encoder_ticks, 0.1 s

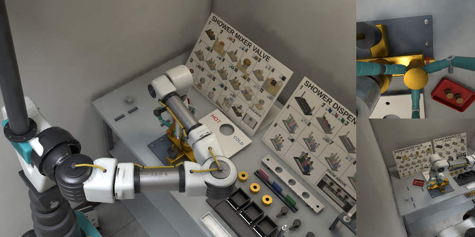R joints 96 45 -87 126 92 -93 29, 496 -120 56, 0 0 -100, 62 79 0, 32, tips 0 -22 166, 20 11 167, -19 12 167. Torso joints 287. Camera -202 -833 1417, 43 44 -79, 75 -66 4
3141,2561,1054,3485,3098,995,2381,32,0,-22,166,20,11,167,-19,12,167,287

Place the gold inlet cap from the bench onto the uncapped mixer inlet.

3135,2560,1050,3487,3088,999,2382,18,0,-16,164,12,7,163,-13,7,163,287
